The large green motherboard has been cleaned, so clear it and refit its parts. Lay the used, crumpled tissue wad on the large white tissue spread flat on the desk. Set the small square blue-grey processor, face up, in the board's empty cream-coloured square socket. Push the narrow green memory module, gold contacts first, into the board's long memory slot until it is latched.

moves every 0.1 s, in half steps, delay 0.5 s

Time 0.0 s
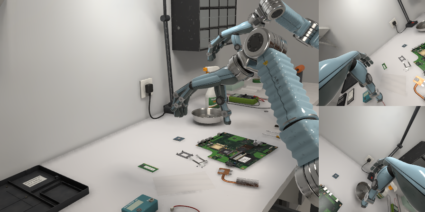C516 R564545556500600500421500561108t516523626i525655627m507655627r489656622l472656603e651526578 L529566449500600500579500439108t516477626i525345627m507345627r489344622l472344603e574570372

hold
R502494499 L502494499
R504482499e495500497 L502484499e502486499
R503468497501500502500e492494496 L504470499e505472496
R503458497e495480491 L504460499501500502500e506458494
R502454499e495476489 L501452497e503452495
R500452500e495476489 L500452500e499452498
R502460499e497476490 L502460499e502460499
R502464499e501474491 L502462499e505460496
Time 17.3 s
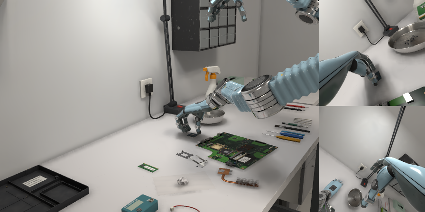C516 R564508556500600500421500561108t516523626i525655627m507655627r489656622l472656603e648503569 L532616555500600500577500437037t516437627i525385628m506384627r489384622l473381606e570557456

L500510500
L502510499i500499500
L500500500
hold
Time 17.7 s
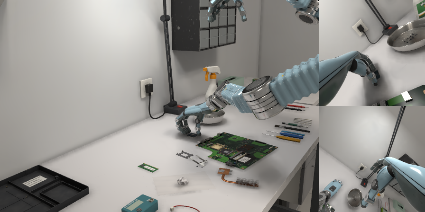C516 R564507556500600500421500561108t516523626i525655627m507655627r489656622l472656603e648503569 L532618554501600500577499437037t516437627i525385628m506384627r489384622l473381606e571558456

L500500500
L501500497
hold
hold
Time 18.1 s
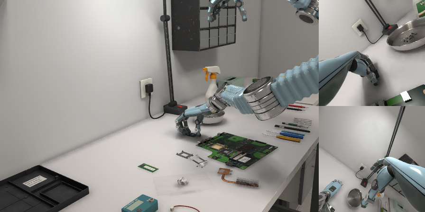C516 R564507556500600500421500561108t516523626i525655627m507655627r489656622l472656603e648503569 L532618555500600501577500437036t516437627i525385627m506384627r489384622l473381606e571558456

L501502497t500495499i500505500m500505500r500505500l500504500
L501504497
L500504500t500495499i500505500m500505500r500505500l500504500
Lt500496501i500505500m500505500r500505500l500505500
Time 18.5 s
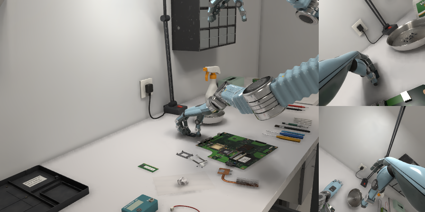C516 R564507557500600500421500561108t516523626i525655627m507655627r489656622l472656603e648503569 L532618555500600500577500437037t516437627i525384627m506384627r489384622l473381606e571558456

Li500505500m500500501r500505500
Lt500500501i499500500r500504500l500505500
Lt500499499i499501500m500501500
Lt500498499
Lm500501499r500501500
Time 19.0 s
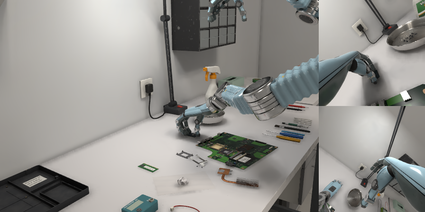C516 R564507556500600500421500561108t516523626i525655627m507655627r489656622l472656603e648503569 L532618555500600500577500437026t516432626i525389627m506389627r489390622l473386606e571558456

hold
hold
hold
hold
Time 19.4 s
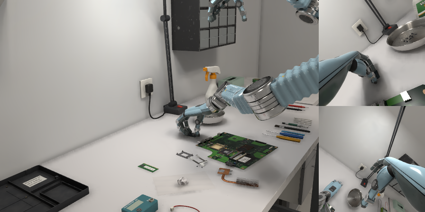C516 R564507556500600500421500561108t516523626i525655627m507655627r489656622l472656603e648503569 L532618555500600500577500437025t516431627i524390627m506389627r489393622l473391606e571558456

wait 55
L500500500
hold
Lt501497499i500502500m500502500r500501500l500502500
Li500503500
Ll500501500
Lt500501500i500499500m500499500r500497500l500497500
Lt500505501i500496500m500497500r500494500l500493500
Lt500508499i500495500m500496500r500492500l500492500
hold
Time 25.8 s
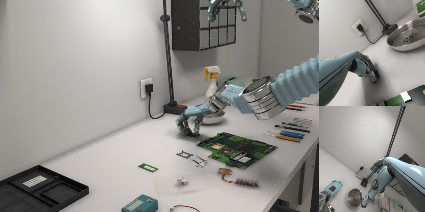C516 R564507556500600500421500561108t516523626i525655627m507655627r489656622l472656603e648503569 L532618555501600500577500437022t516429626i524391627m506391627r489395622l473392606e571558456

Lt500502499
Lt501497498
Lt501497498
Lt500499498
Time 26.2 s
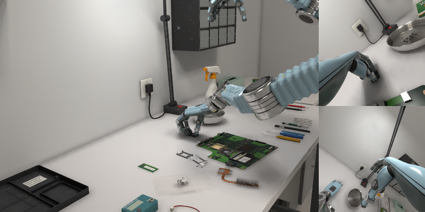C516 R564507556500600500421500561108t516523626i525655627m507655627r489656622l472656603e648503569 L532618555501600500577500437022t517429627i524390627m506389627r489391622l472388607e571558456

Lt499502501
Lt499502503
Lt499504503i501500501
Lt500501499
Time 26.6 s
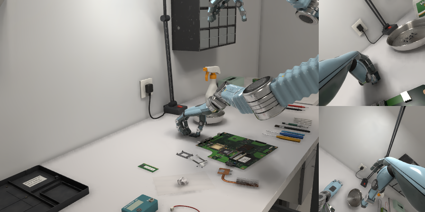C516 R564507556500600500421500561108t516523626i525655627m507655627r489656622l472656603e648503569 L532618555501600500577499437027t517432625i524388627m506388627r489387622l472384607e571558456

Lt501500497
Lt501498497
hold
Lt500503499i499500499
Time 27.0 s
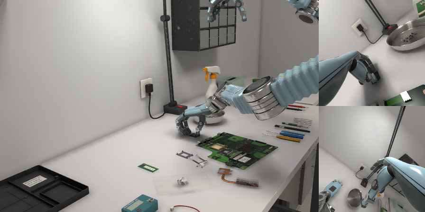C516 R564507556500600500421500561108t516523626i525655627m507655627r489656622l472656603e648503569 L532618555500600500577500437029t516433628i525388627m506388627r489387622l472384607e571558456

Lt499507501
hold
Lt499502503i500505500m500505500r500505500l500505500
Lt499497500
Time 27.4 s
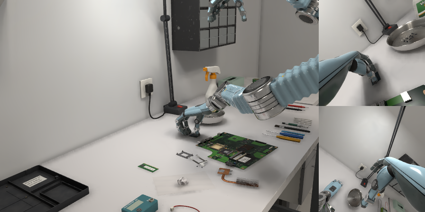C516 R564507556500600500421500561108t516523626i525655627m507655627r489656622l472656603e648503569 L532618555501600500577500437024t517429625i525387628m506388627r489387622l472384607e571558456

Lt500494499m500505500r500505500l500505500
Lt500496499i500505500m500505500r500505500l500505500
Lm500505500r500505500l500505500
Li500505500m500499500r500505500l500505500
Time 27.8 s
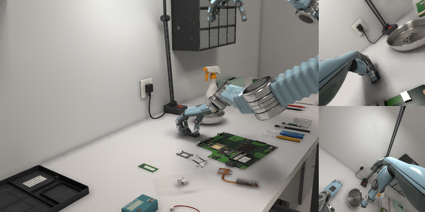C516 R564507556500600500421500561108t516523626i525655627m507655627r489656622l472656603e648503569 L532618555501600500577500437028t517432626i524388627m506388627r489387622l472384607e571558456

Lt500501501i500499500m500499500r500505500l500504500
Lt500501500i500501500m500501500
hold
hold
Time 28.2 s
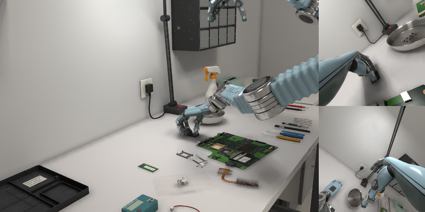C516 R564507556500600500421500561108t516523626i525655627m507655627r489656622l472656603e648503569 L532618555501600500577499437016t516426626i525394627m506394627r489394623l472392606e571558456

hold
Lm500501499
hold
hold
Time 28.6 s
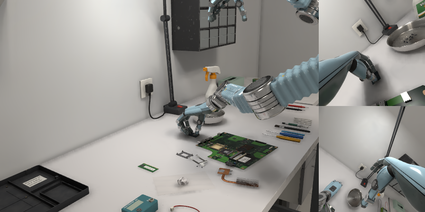C516 R564507556500600500421500561108t516523626i525655627m507655627r489656622l472656603e648503569 L532617555501600500577499437017t516428627i525395627m506394628r489399623l472396606e571557456

hold
hold
hold
Lt500497500i500504500m500504500r500503500l500504500
Lt500495498
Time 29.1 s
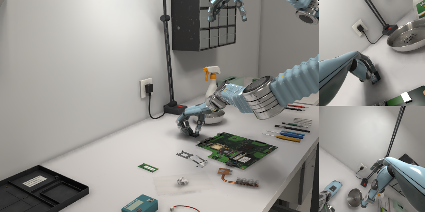C516 R564507556500600500421500561108t516523626i525655627m507655627r489656622l472656603e648503569 L532617555501600500577499437017t516429627i525396627m506395627r489400623l472396607e571557456

hold
hold
Lt500498499i500503500m500503499r500502500l500502500
hold
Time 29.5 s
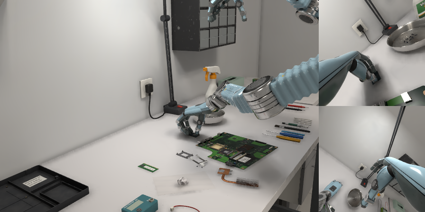C516 R564507556500600500421500561108t516523626i525655627m507655627r489656622l472656603e648503569 L532617555501600500577499437017t516429628i525396627m507395627r489400623l472397607e571557456

hold
L501498497
L501494497t500501501i500499500m500500499r500497500l500497500
L499488498t500506503i500492500m500492500r500489501l500489500
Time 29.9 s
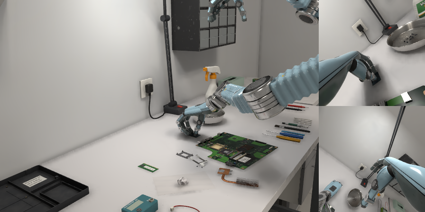C516 R564507556500600500421500561108t516523626i525655627m507655627r489656622l472656603e648503569 L532618555501600500577499437009t516424625i525399627m507398628r489403622l472401607e571558456

L500484500t500512502i501485500m500486500r500486501l500483500
L502486499t500511501i500486500m500487500r500486500l500483499
L500490500t500508499m500492500r500489499
L500494500t500505500
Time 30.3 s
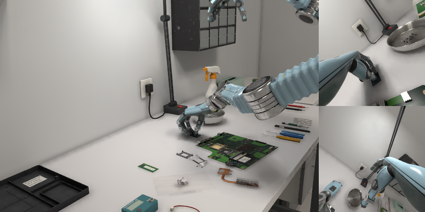C516 R564508556500600500421500561108t516523626i525655627m507655627r489656622l472656603e648503569 L532617555501600500577499437008t516424626i525400627m507399627r489402623l472400607e570558456

hold
Lt500502499
Lt501499498
hold
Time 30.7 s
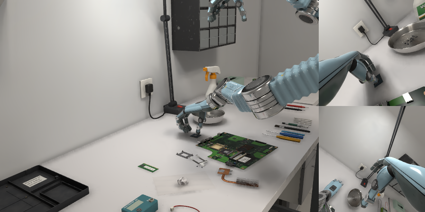C516 R564507556500600500421500561108t516523626i525655627m507655627r489656622l472656603e648503569 L532615555501600500577500437033t516435627i525385627m507385627r489387623l472382606e570557455

hold
hold
hold
L512498490500498500500
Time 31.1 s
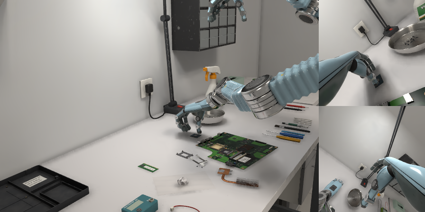C516 R564507556500600500421500561108t516523626i525655627m507655627r489656622l472656603e648503569 L532614555501600500577500437038t516439627i525384627m507384627r489384622l472381606e570557455

L520498483500496500500
L513500488
hold
hold
hold
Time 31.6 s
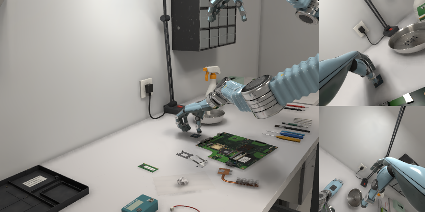C516 R564508557500600500421500561108t516523626i525655627m507655627r489656622l472656603e648503569 L534614553501600500578500438037t516438627i525384627m507384627r489384622l472381606e569557454

L502502499
L502506499500502500500
L499510498
L499510498
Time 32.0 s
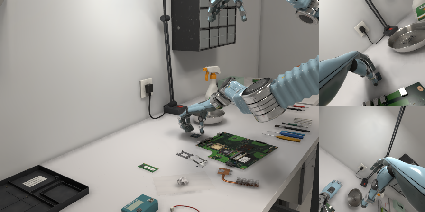C516 R564507556500600500421500561108t516523626i525655627m507655627r489656622l472656603e648503569 L535614552501600500579500438037t516438627i525384627m507384627r489384622l472381606e569558453

L502508499
L502508499
L500510500
L500510500
L502510499
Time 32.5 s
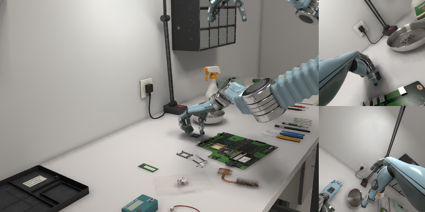C516 R564507556500600500421500561108t516523626i525655627m507655627r489656622l472656603e648503569 L535616552501600500578499437037t516438627i525384627m507384627r489384622l472381606e570559453

L502510499
L500498500
hold
L500500500
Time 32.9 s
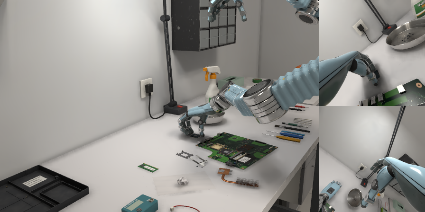C516 R564507556500600500421500561108t516523626i525655627m507655627r489656622l472656603e648503569 L535618552501600500578499437037t516438627i525384627m507384627r489384622l472381606e571560453

hold
hold
hold
L502502499t500495499i500505500m500505500r500505500l501506500
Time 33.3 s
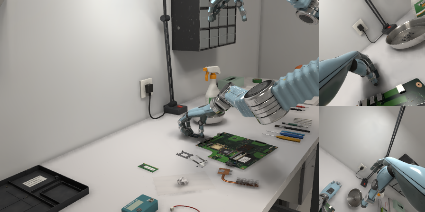C516 R564508556500600500421500561108t516523626i525655627m507655627r489656622l472656603e648503569 L535618552500600500578500437037t516438627i525384627m507384627r489384622l472381606e571560453

L502504499
Lt500495499i500505500m500505500r500505500l500506500
Lt500496502i500505501m500505500r500505500l500505500
Lt500496501i500505500m500501500r500505500l500505500
Lt500499500i500501500m500501500r500505500
Lt500497498i499501500m500501500
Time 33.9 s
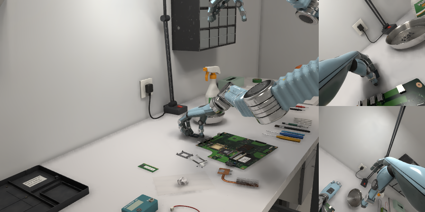C516 R564507556500600500421500561108t516523626i525655627m507655627r489656622l472656603e648503569 L535618552500600500578500437030t516434627i525387627m507388627r489387622l473386606e571560453

Lt500496498
Li499502500
hold
Li500501500
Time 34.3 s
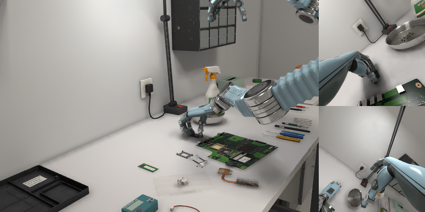C516 R564507556500600500421500561108t516523626i525655627m507655627r489656622l472656603e648503569 L535618552500600500578500437025t516432628i525390627m507390627r489393622l473391606e571560453

hold
hold
hold
hold
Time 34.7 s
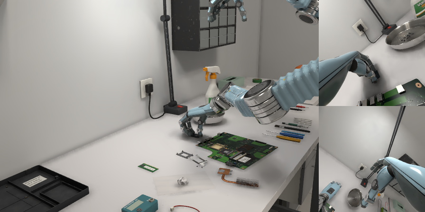C516 R564507556500600500421500561108t516523626i525655627m507655627r489656622l472656603e648503569 L535618552500600500578500437021t516429626i524392627m507391627r489395623l473392606e571560453

hold
hold
hold
hold
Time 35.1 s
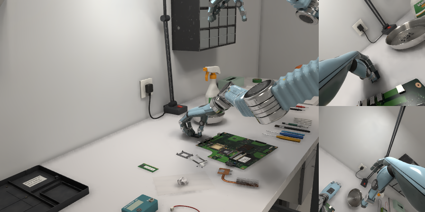C516 R564507556500600500421500561108t516523626i525655627m507655627r489656622l472656603e648503569 L535618552500600500578500437020t516427626i524392627m507391627r489395623l473392606e571560453

hold
Li500501500
Lt500499500m500501500
hold
Lt500498500i500502500
Lt500497500
Lt500497499m500502499
hold
Li500502500
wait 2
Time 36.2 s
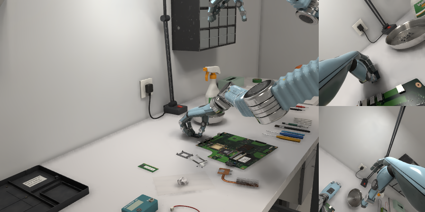C516 R564507556500600500421500561108t516523626i525655627m507655627r489656622l472656603e648503569 L535618552501600500578500437019t516428626i525392627m507391627r489395623l473392606e571560453

L499488498
L503468495
L511446480500502500500
L521440458500504500500
L532456434498508501500
L540480414498510501500e478496408
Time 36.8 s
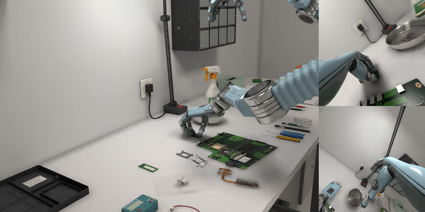C516 R564507556500600500421500561108t516523626i525655627m507655627r489656622l472656603e648503569 L535618552501600500578500437019t516428626i525393627m507391627r489395623l473392606e570559453

L547496408499510498500e486498402
L546506411499510498500e494500408
L538520426499508498500
L527536446497508499500
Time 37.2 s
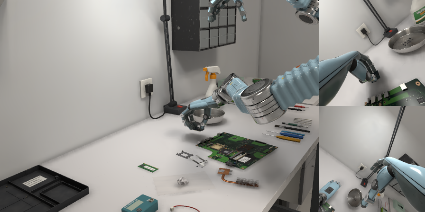C516 R564507557500600500421500561108t516523626i525655627m507655627r489656622l472656603e648503569 L538607546500600500577500436019t516427626i525393627m507391627r489395623l473392606e566557442

L516538470
L507534487
L503520497
hold
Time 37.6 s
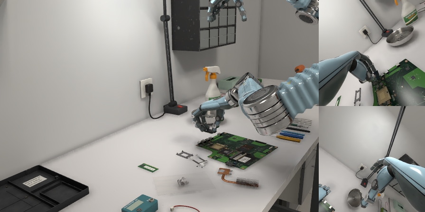C516 R564507556500600500421500561108t516523626i525655627m507655627r489656622l472656603e648503569 L548607527500600501572501430019t516427626i525393627m507391627r489395623l473392606e564558422

L500500500
hold
hold
L498502501502498499500
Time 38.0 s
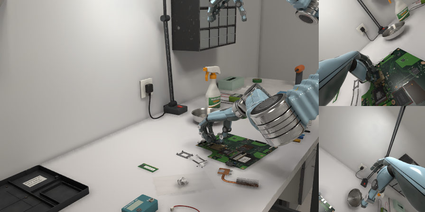C516 R564507557500600500421500561108t516523626i525655627m507655627r489656622l472656603e648503569 L551614521500600500570500428019t516427626i525393627m507391627r489395623l473392606e566561418

L498504501
L498506501501498497500
L496506499501498497500
L497506499502498499500
L500506500
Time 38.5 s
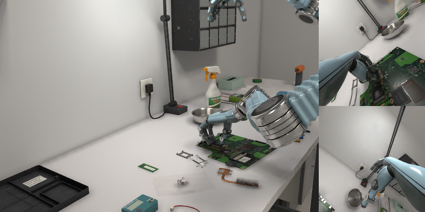C516 R564507557500600500421500561108t516523626i525655627m507655627r489656622l472656603e648503569 L550614521500600500570500429019t516427626i525393627m507391627r489395623l473392606e567561418

hold
hold
hold
Lt501498500i500501500
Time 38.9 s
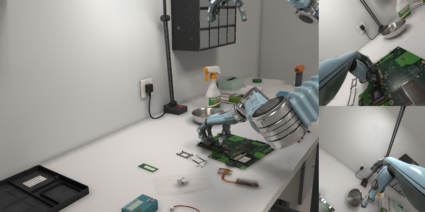C516 R564507556500600500421500561108t516523626i525655627m507655627r489656622l472656603e648503569 L550616521502600501571500430019t516427626i525393627m507391627r489395623l473392606e567562418

Lt501499500i500499500m499500500r500497500l500497500
Lt500505500i500497500m500499500r500495500l500495500
Lt500505500i500496500m500498500r500494500l500494500
Lt499508500
Lt500501501
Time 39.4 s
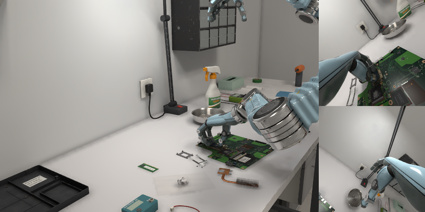C516 R564507556500600500421500561108t516523626i525655627m507655627r489656622l472656603e648503569 L550616521502600501571500430019t516428626i525393627m507391627r489395623l473392606e567562418

hold
Lt501498499
Lt501497497
Lt500500498
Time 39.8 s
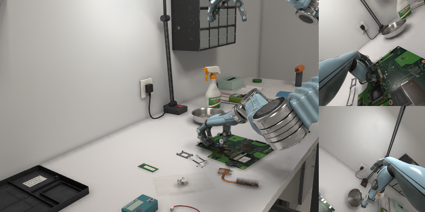C516 R564507556500600500421500561108t516523626i525655627m507655627r489656622l472656603e648503569 L550616521502600501571500430028t516434626i525389627m507389627r489388622l473386606e567562418

Lt500500499
Lt500501500
hold
hold
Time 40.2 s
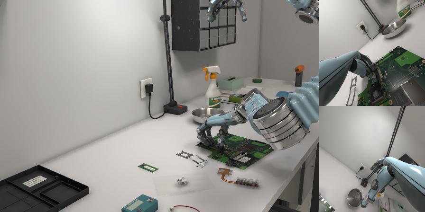C516 R564507556500600500421500561108t516523626i525655627m507655627r489656622l472656603e648503569 L550616521502600501571500430027t516433627i525389627m507389627r489388622l473385606e567562418

L501500497
L503500497
hold
L501500497
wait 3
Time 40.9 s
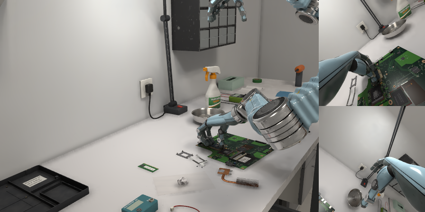C516 R564507556500600500421500561108t516523626i525655627m507655627r489656622l472656603e648503569 L550616521502600501571500430027t516432626i525389627m507389627r489388622l473385606e567562418

L501498502t500513501i500488500m500487500r500488500l500490500
L501494502t500525501i500476500m500475500r500481501l500476500
L500480500t500523501i500478500m500478500r500480500
L496462495r500486499
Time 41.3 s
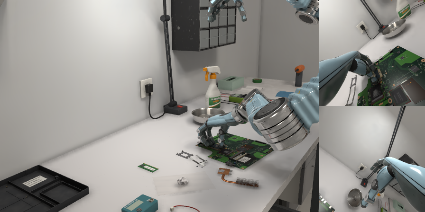C516 R564507556500600500421500561108t516523626i525655627m507655627r489656622l472656603e648503569 L550617521502600501571500430027t516432626i525389627m507389627r489388622l473385606e568562418

L479446486m500497500e477462486
L459440477l500499500e474448477
L435456466500498500500
L417480455
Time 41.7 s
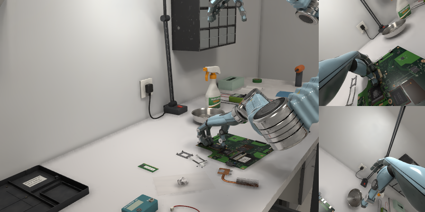C516 R564508556500600500421500561108t516523626i525655627m507655627r489656622l472656603e648503569 L550616521502600501571500430060t516448628i525372628m507371628r489374623l472368607e567562418

L409494449498498501500
L409498449
L409498449500496500500
L409500449e495466476
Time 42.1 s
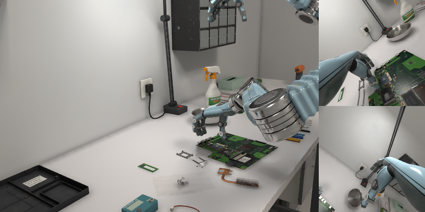C516 R564507557500600500421500561108t516523626i525655627m507655627r489656622l472656603e648503569 L541604516501600501572500430077t516457628i525365627m507364627r489364622l472361606e563552412

L409498451501498502500e493466483
L409500451499498503500e495472489
L411504448499496503500e493476498
L414510451e495484504
